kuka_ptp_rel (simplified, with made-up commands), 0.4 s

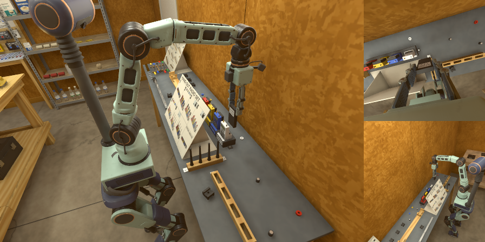R joints 24 14 18 87 -5 80 -5, 489 -79 1132, -1 -1 -100, -2 -100 1, 50. Torso joints 329. Base. Camera 114 -658 1590, 18 77 -61, 95 -30 -9

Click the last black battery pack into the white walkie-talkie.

PTP_REL {A1 -6.12, A2 5.22, A3 4.78, A4 0.96, A5 -3.21, A6 -5.33, A7 11.57}
GRIP(40.2)
SET_torso({t1 1.1})
